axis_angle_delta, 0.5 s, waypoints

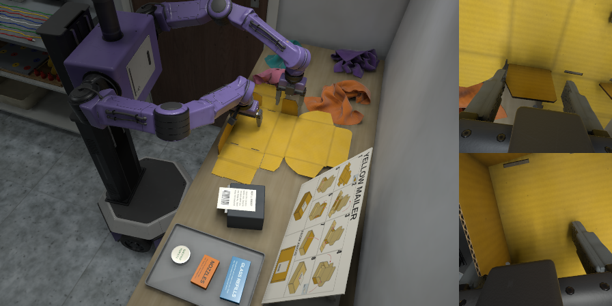R 500 52 817, 7 31 -95, 99 -14 3, 94. L 651 137 858, 1 0 -100, -99 13 -1, 78. Base. Camera 634 -915 1766, -13 63 -76, 98 22 1

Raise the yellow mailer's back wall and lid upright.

right position: 0.1 0.0 -1.3; rotation: 0.02 0.98 0.19 1.3
left position: -3.2 0.5 2.1; rotation: -0.02 0.97 -0.22 0.4; gripper: 7.7
base: 0.0 0.0 0.0
